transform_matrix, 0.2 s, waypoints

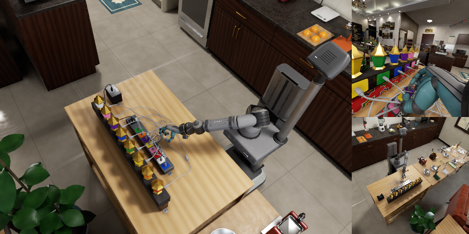R 594 -179 152, 67 -2 -74, 22 -95 22, 14, tips 14 20 91, 14 58 92, 5 36 62. Base. Camera 1063 494 1444, -38 -47 -80, -82 57 5
matrix: 0.708 0.215 0.673 0.594 0.308 -0.951 -0.020 -0.179 0.635 0.222 -0.740 0.152; gripper: 0.014; thumb: 0.014 0.020 0.091; index: 0.014 0.058 0.092; middle: 0.005 0.036 0.062
base: 0.000 0.000 0.000

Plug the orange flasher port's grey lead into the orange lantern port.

matrix: 0.658 0.408 0.632 0.572 0.415 -0.898 0.148 -0.163 0.628 0.165 -0.760 0.145
